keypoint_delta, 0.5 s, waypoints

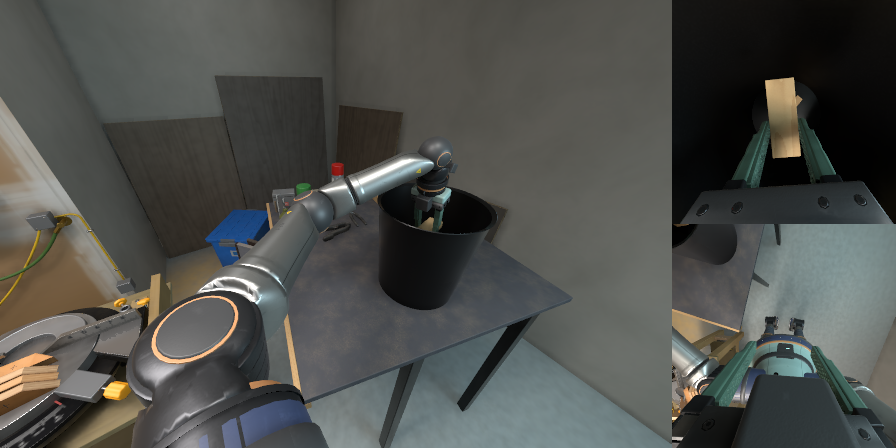R 196 35 57, 0 100 0, 54 0 -84, 80. L 253 340 526, 20 96 22, 71 1 -70, 39. Camera 552, 0 53 85, 100 0 0

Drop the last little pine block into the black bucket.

L500499500511501488488501512
